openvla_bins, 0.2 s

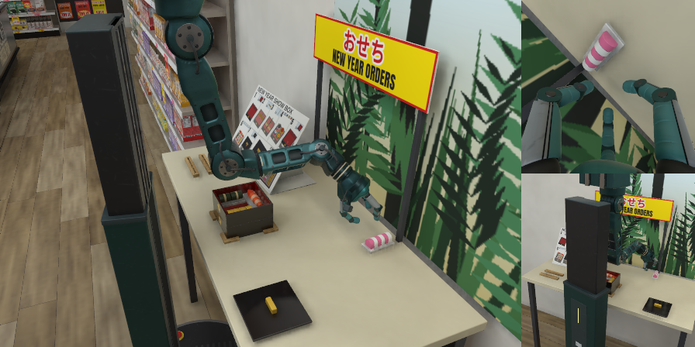R 315 118 1259, 47 72 51, -59 -18 79, 52, tips 0 -34 153, 30 17 153, -30 17 153. Base. Camera 810, -2 -87 -49

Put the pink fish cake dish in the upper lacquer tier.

137 139 120 126 125 174 90 128 128 128 128 128 128 128 128 128 128 128 128
